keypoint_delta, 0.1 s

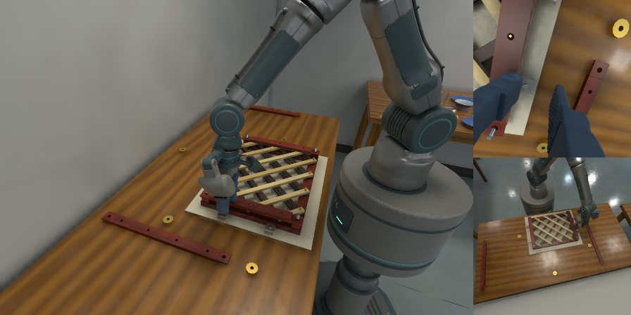R -27 490 494, -4 99 -12, -36 -13 -92, 37. Base. Camera 576, 1 56 83, 100 -2 0

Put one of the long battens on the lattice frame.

R443501479498500500498500500
